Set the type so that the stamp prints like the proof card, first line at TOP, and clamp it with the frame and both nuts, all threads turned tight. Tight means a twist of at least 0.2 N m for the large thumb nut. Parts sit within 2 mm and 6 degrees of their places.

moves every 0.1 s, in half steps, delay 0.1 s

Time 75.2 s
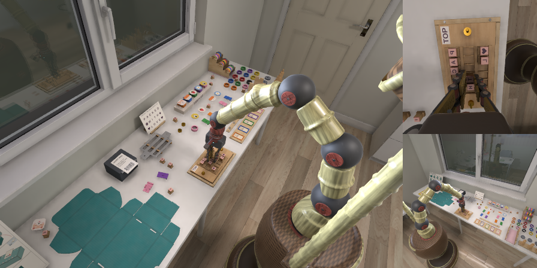C546 R533751456500600500584500446018e582604407

hold
R503498500500500500510
R503498500500500500505
hold
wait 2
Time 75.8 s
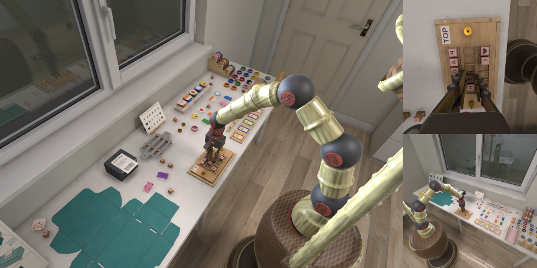C546 R532752456500600500584500446022e582604407

hold
hold
R501494499
R501482499
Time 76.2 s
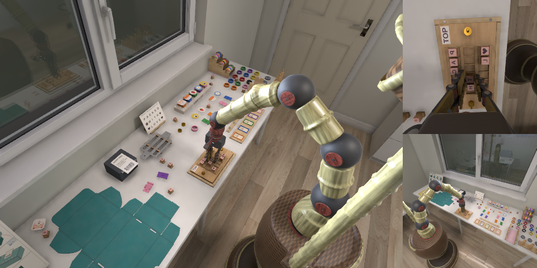C546 R533752456500600500584500446023e582604407

R503462500
R490452490501490501500
R471454472500474500500
R442470447500454500505
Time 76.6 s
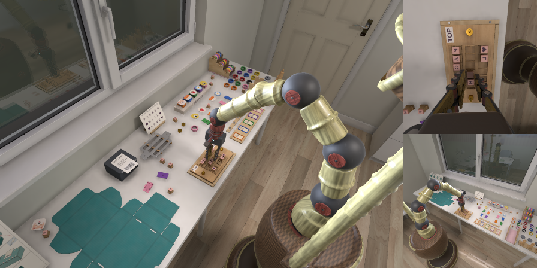C546 R530744453500600500588500453023e584601402

R414484428500434500500
R399496414500422500500
R395500410499418501500
R398502410499418501500
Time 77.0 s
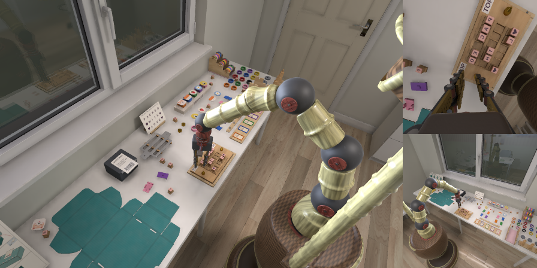C546 R510742437500600501600500502028e575602395

R398500410497418500500
R398504410499418501500
R396512411499418501500
R415526424499432501500
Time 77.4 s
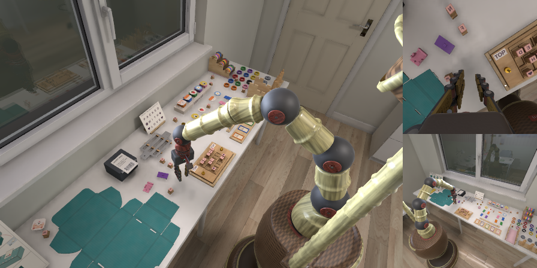C546 R489744419501600501582499557028e563607387

R441536449499454501500
R471532475497474503500
R493516493
R503500500
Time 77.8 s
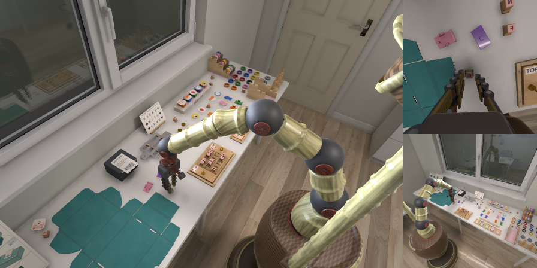C546 R480750411501600500567499574028e556613385

hold
hold
R500510500
R500520500
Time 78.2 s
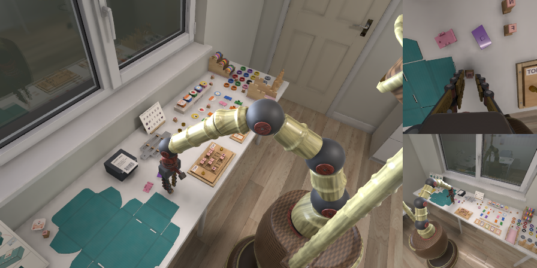C546 R480750411500600500567500574028e556613385

R503522500
R503516500500500500485
R503510500
R503506500
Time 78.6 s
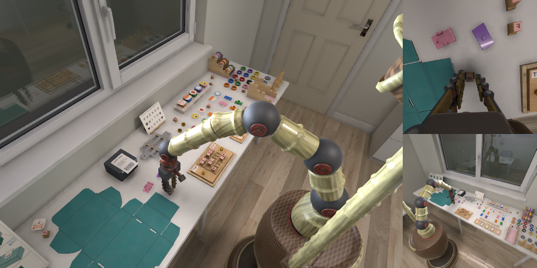C546 R480755412500600500567500574028e554616386

hold
R503498500
hold
hold
hold
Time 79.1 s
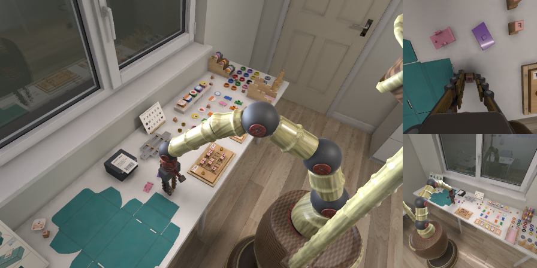C546 R480756412500600500567500574027e554616386

hold
hold
R503474500
R507450501500502500500
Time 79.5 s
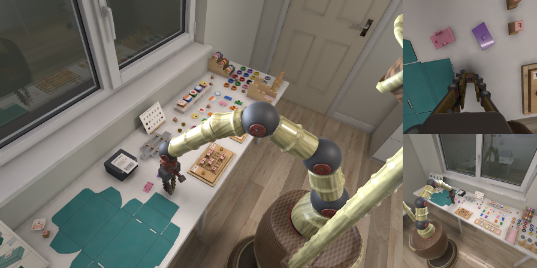C546 R480756412500600500567500574018e554615386

R529428516501518501493
R559428531500538500504
R586442552500558500500
R603466563499572499500
